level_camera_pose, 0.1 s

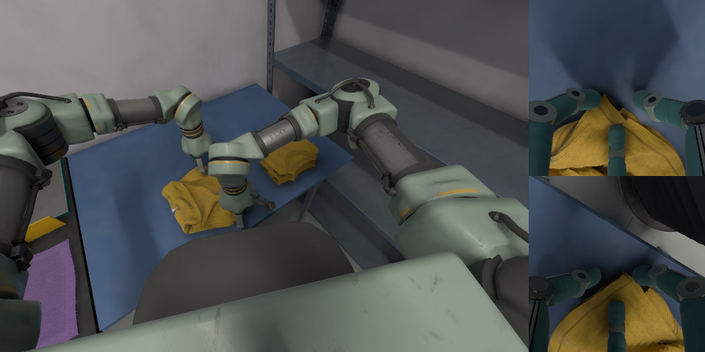R -69 530 242, -1 100 0, -80 0 -60, 36, tips 0 -26 147, 23 13 147, -23 13 147. L -204 530 423, 0 100 0, 80 0 60, 37, tips 0 26 146, 23 -13 146, -23 -13 146. Base. Head -12 54. Camera 550, 0 82 58, 100 0 0
R483632311499600500420500440036t500500500i500500500m500500500 L449633356500600500580500560037t500500500i500500500m500500500 B500500500 E500500

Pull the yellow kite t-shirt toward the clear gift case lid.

R483633311499600500420500440037 E499500
